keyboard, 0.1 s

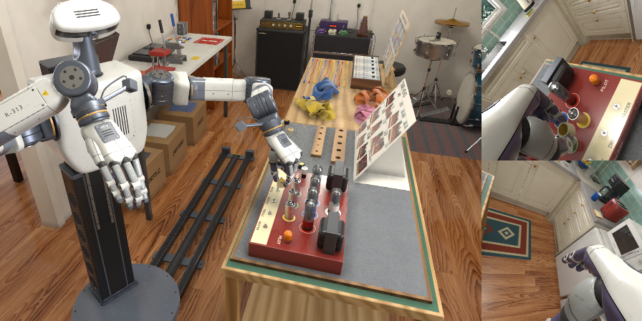R -226 452 651, 0 100 0, 70 0 -71, 96, tips 15 -12 123, 21 106 124, 4 106 125, -13 107 122, -28 104 102. L 127 621 928, 0 100 0, -68 0 73, 11, tips 15 -28 124, 15 -63 125, 6 -45 62, -10 -42 56, -22 -42 51. Base. Camera 788, 1 51 86, 100 -2 0

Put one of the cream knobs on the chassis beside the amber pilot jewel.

L> a11 f9 s19 q3 x11
